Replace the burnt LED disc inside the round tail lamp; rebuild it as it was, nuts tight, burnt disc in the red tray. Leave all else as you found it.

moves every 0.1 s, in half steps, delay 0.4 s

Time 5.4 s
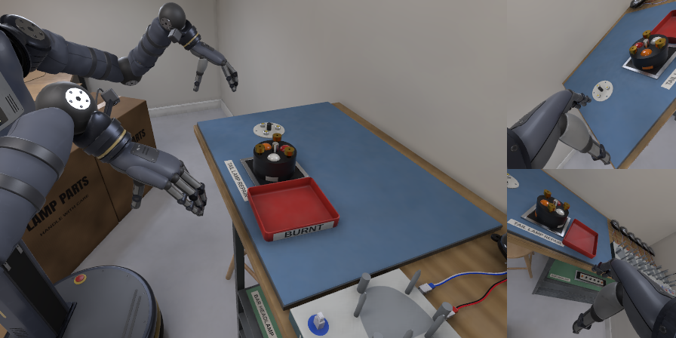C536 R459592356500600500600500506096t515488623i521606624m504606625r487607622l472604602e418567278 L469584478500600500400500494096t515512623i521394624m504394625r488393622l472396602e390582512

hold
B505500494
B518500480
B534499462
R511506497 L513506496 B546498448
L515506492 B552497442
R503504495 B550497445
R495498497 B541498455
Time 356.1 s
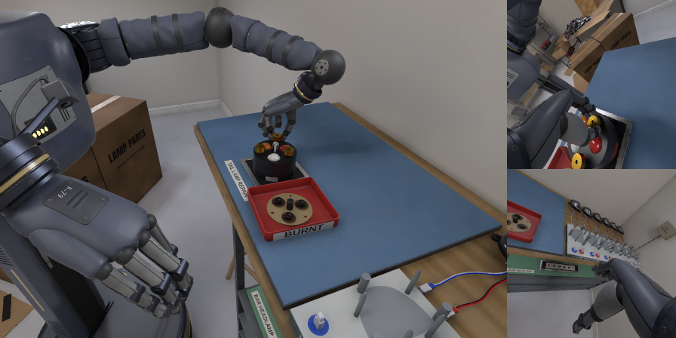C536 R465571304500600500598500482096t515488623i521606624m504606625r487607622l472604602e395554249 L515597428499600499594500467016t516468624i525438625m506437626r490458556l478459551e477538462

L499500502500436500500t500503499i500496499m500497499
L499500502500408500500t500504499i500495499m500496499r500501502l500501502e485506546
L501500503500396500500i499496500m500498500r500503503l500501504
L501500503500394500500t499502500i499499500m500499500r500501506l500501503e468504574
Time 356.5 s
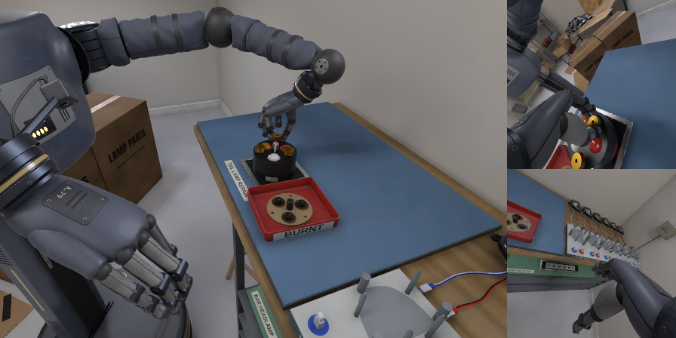C536 R465571304500600500598500482096t515488623i521606624m504606625r487607622l472604602e395554249 L515597428500600500596500472019t516470625i525437626m506436626r490458556l478459551e477538463

L499500502500394500500r500501504l501502503
L497498501498394499500i500501500l501502503e448498590
L497498501498394499500r500500502l501501503
L500498500498392499500r500500502e434486583
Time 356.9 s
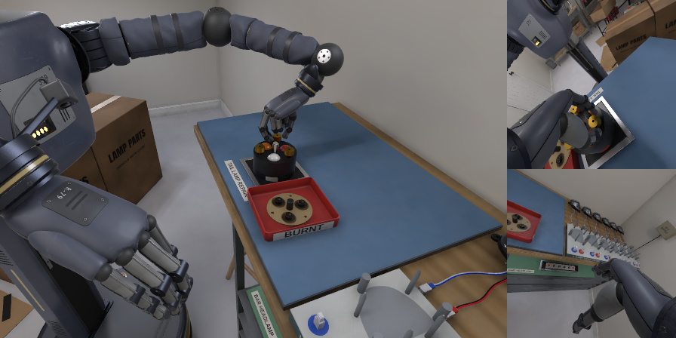C536 R465571304500600500598500482096t515488623i521606624m504606625r487607622l472604602e395553249 L516597428501600500595499531027t516474624i524432625m506431625r490459558l478459553e474539471

L503504499500392500500r500500502l500500502
L501504498500396500500m499499500r500500502
L499500497498408499500r500500502e451474542
L496498498498420499500
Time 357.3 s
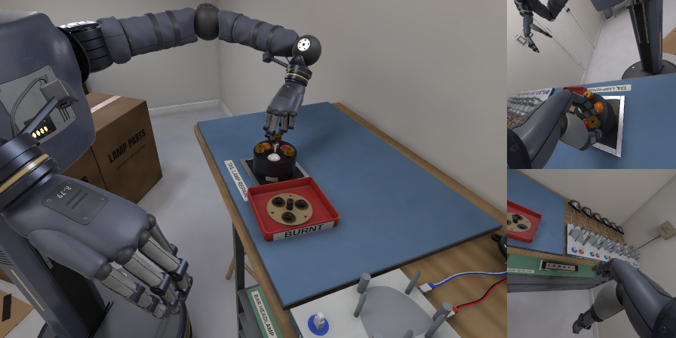C536 R465571304500600500598500482096t515488623i521606624m504606625r487607622l472604602e395553249 L515596429500600501545499589028t515475624i524432625m508433625r490460563l479462557e464539490

L496498498498426499500
L498500499500430500500
L498500499500432500500e492488503
L500500500500432500500e499510502
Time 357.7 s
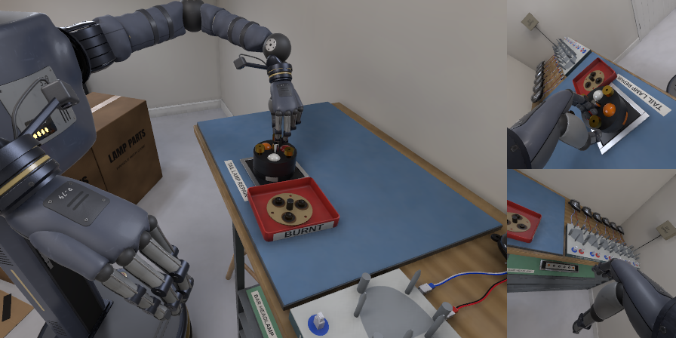C536 R465571304500600500598500482096t515488623i521606624m504606625r487607622l472604602e395554249 L515597428500600501472499596028t515475624i524432625m506432625r490460565l478462559e452535502

L500500500500428500500e507526499
L502500501500422500500e517532493
L503498499500414500500
L503500499500402500500
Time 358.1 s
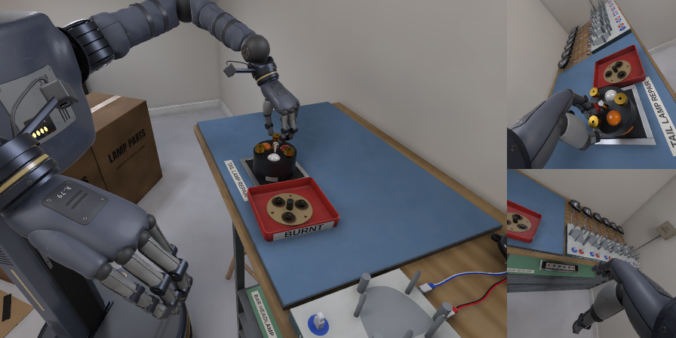C536 R465571304500600500598500482096t515488623i521606624m504606625r487607622l472604602e395554249 L515597428500600501428499569028t515475624i524432625m506432625r490460566l478462559e447530504

L502500496500396500500
L501500498500394500500
L501500498502392501500e566484417
L500500500502392501500
